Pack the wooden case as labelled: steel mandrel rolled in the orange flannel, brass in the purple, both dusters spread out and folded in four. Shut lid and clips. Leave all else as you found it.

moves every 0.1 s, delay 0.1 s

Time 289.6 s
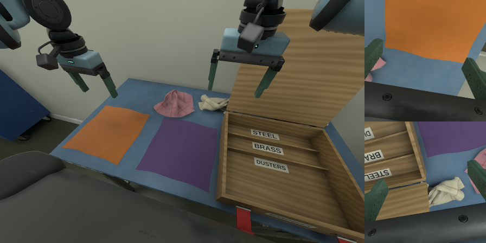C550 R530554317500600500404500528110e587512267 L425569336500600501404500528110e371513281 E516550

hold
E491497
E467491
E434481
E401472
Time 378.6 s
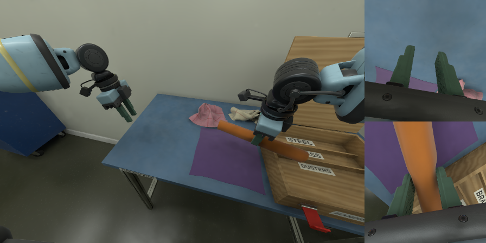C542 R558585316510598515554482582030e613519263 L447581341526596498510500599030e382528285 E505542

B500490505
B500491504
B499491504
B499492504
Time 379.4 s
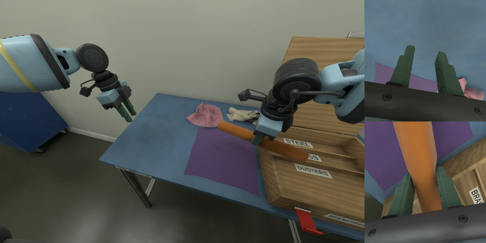C542 R558585315510598515554483582030e613519263 L447581341526597498510500599030e382528284 E505542

B500499501
B500499500
B500498501
B499496502
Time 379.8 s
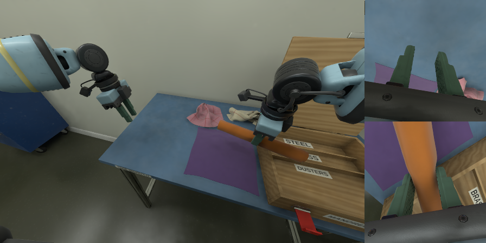C542 R558585315510598515554482582030e614519263 L447581341526596498510500599030e382528284 E505542

B499495502
B500494503
B500492504
B500491504
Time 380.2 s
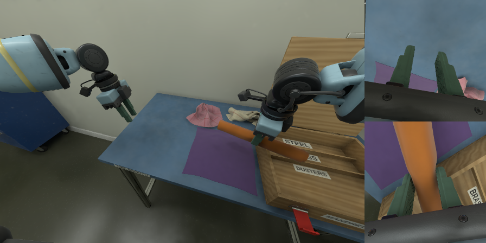C542 R558585316510598515554482582030e613519263 L447581341526596498510500599030e382528285 E505542

B499491504
B499490504
B499490505
B500490505
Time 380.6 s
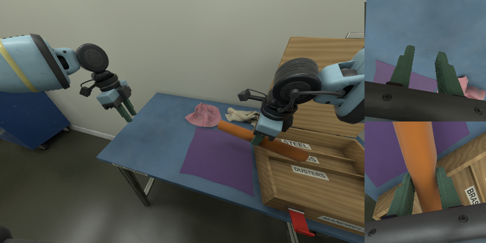C542 R558585316510598515554482582030e614519263 L447581341526596498510500599030e382528285 E505542

B500490505
B500490505
B499491504
B499492504
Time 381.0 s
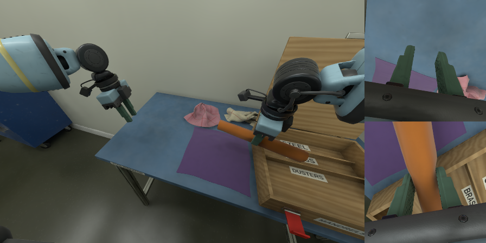C542 R558585315510598515554483582030e613519263 L447581341526596498510500599030e382528285 E505542

B500492504
B500493503
B500495502
B500497501
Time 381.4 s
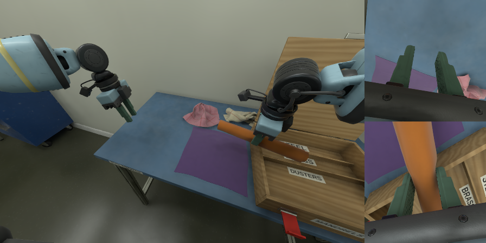C542 R558585315510598515554483582030e613519263 L447581341526597498510500599030e382528284 E505542

B500498501
hold
B500499501
B499498501
